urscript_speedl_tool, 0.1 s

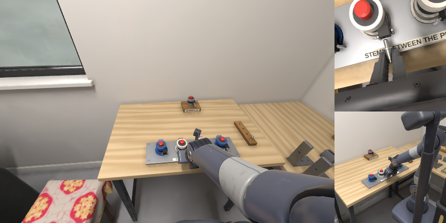R 92 545 353, -4 88 47, 100 0 9, 10. Base. Camera 584, 0 62 79, 100 0 0

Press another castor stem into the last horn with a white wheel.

speedl(in_tool([0.022, 0.000, 0.013, 0.00, 0.00, 0.00]), a=5)
rq_move(255)
set_base([0.000, 0.000, 0.00])
